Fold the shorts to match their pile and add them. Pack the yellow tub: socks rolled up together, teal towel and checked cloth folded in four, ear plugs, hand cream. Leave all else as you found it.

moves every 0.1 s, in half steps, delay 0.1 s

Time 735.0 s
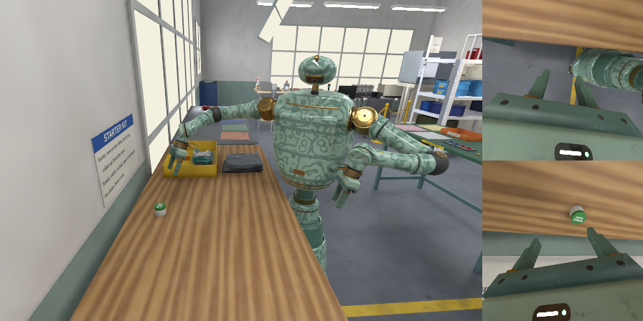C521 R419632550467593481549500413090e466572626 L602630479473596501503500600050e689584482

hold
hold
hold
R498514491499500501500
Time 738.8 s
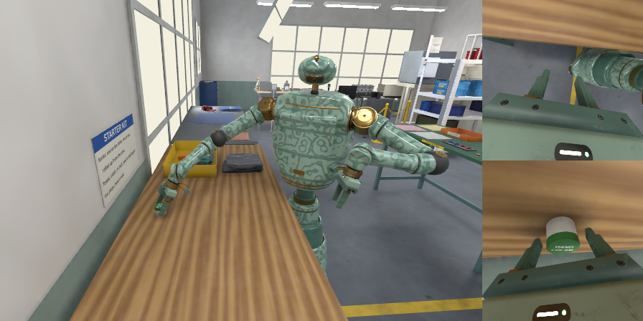C521 R406673527455587477546500411084e474597591 L602629479473596501503500600050e689584482

R497504500
R496506498500500500496
R497508497
R499510499
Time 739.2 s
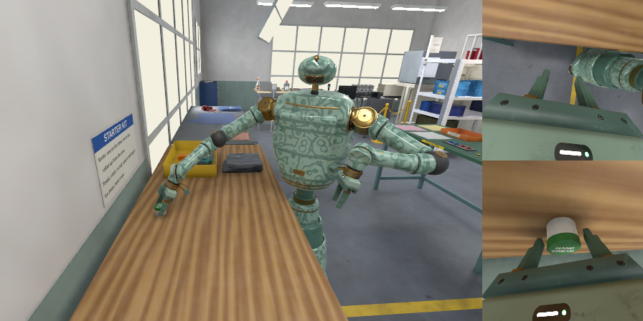C521 R406674527455587477546500411076e474597589 L602629479473596501503500600050e689584482

R497508500
R499504501
hold
hold
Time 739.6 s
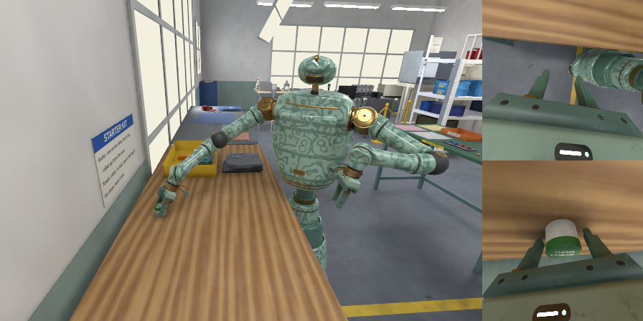C521 R405675527455587477546500411076e475598587 L602629479473596501503500600050e689584482

hold
R500500500500500500460
R500500500500500500460
R500498500500500500460
R501498501500500500490
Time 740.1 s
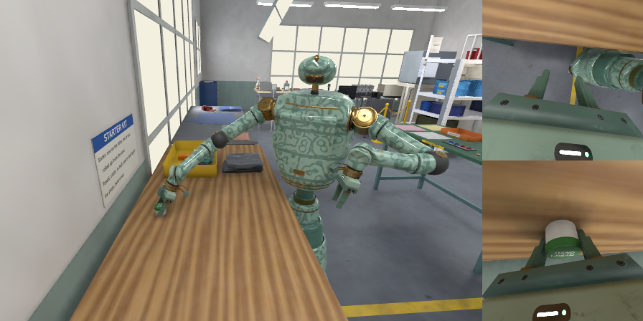C521 R405675527455587477546500411055e475598587 L602629479473596501503500600050e689584482

R500498500500500500490
R500498500500500500490
hold
hold
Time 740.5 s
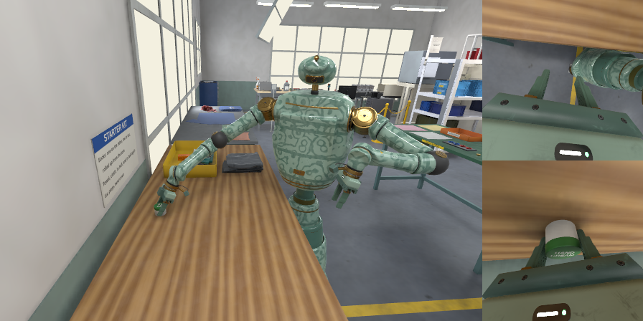C521 R405675527455587477546500411054e475598587 L602629479473596501503500600050e689584482

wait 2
R504480504
R505462509
R506458513499502499500
R506460513
